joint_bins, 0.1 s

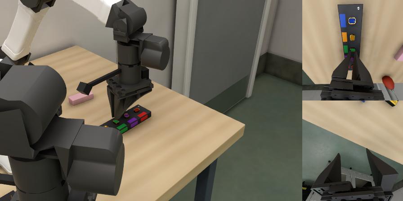R joints 1 26 72 83 89 -2, 398 -295 972, -3 2 -100, -5 100 2, 75. L joints 18 34 77 69 90 60, 424 141 897, -1 0 -100, -67 74 0, 11. Camera 604 -558 1400, -11 84 -54, 99 14 2

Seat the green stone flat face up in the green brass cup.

128 128 128 128 128 128 255 128 129 128 128 128 128 11
